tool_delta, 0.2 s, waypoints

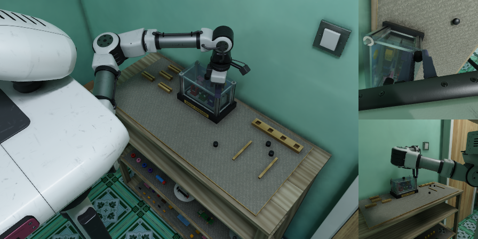R 113 787 817, 0 100 -1, -23 -1 -97, 17. Base. Camera 946, -3 75 66, 100 4 0

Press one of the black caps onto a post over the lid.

R499501501500500500483 B500500500
